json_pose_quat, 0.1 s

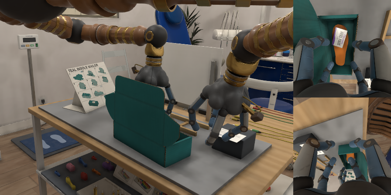R 585 -218 981, 6 34 -94, -59 77 24, 70, tips 0 -45 179, 45 0 179, 0 44 179, -44 0 179. L 569 61 960, -7 0 -100, 69 73 -5, 94, tips 0 57 179, 66 0 179, 0 -57 179, -57 0 179. Base. Camera -39 -676 1308, 60 75 -29, 78 -62 3
{"right": {"position": [0.585, -0.218, 0.981], "rotation": [0.079, -0.302, 0.937, 0.154], "gripper": 0.070, "thumb": [0.000, -0.045, 0.179], "index": [0.045, 0.000, 0.179], "middle": [0.000, 0.044, 0.179], "ring": [-0.044, 0.000, 0.179]}, "left": {"position": [0.569, 0.061, 0.960], "rotation": [0.033, -0.369, -0.929, 0.013], "gripper": 0.094, "thumb": [0.000, 0.057, 0.179], "index": [0.066, 0.000, 0.179], "middle": [0.000, -0.057, 0.179], "ring": [-0.057, 0.000, 0.179]}, "base": [0.000, 0.000, 0.000]}

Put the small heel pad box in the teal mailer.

{"right": {"position": [0.588, -0.219, 0.981], "rotation": [0.080, -0.294, 0.940, 0.154], "ring": [-0.045, 0.000, 0.179]}, "left": {"position": [0.576, 0.060, 0.961], "rotation": [0.033, -0.377, -0.925, 0.012], "thumb": [0.000, 0.056, 0.179], "index": [0.061, 0.000, 0.179], "middle": [0.000, -0.057, 0.178]}, "base": [-0.006, -0.009, 0.015]}
